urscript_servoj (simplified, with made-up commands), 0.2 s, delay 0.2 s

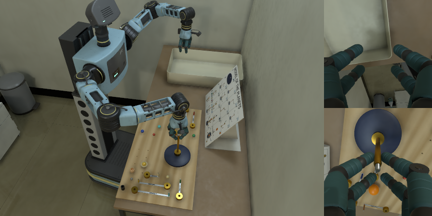R joints 94 43 -95 87 93 -88 -165, 530 -214 161, 0 0 -100, -88 -48 0, 7, tips 19 -12 132, 19 12 132, -19 11 131, -19 -10 131. L joints 144 82 -126 115 104 -103 122, 387 371 272, 0 0 -100, 0 -100 0, 43, tips 19 30 131, 19 -29 131, -19 -29 131, -19 29 131. Torso joints 668. Base. Camera 738 -1008 1175, -24 66 -71, 94 34 0
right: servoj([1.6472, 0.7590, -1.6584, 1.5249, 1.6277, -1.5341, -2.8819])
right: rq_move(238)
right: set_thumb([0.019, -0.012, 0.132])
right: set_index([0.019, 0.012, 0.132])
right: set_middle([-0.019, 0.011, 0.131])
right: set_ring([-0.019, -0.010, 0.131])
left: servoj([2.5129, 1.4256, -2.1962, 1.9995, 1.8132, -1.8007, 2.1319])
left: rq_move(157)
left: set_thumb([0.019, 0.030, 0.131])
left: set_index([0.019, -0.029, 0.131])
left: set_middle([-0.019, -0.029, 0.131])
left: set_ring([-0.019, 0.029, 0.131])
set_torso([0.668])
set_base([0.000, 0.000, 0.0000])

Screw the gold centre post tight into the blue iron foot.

right: servoj([1.6474, 0.7597, -1.6583, 1.5260, 1.6277, -1.5342, -2.8808])
right: rq_move(254)
right: set_thumb([0.019, 0.014, 0.118])
right: set_index([0.019, -0.024, 0.109])
right: set_middle([-0.019, -0.024, 0.109])
right: set_ring([-0.019, 0.026, 0.108])
left: servoj([2.5134, 1.4263, -2.1960, 2.0003, 1.8132, -1.8013, 2.1324])
left: set_index([0.019, -0.029, 0.132])
left: set_middle([-0.019, -0.029, 0.132])
left: set_ring([-0.019, 0.029, 0.132])
set_base([0.000, 0.000, -0.0001])
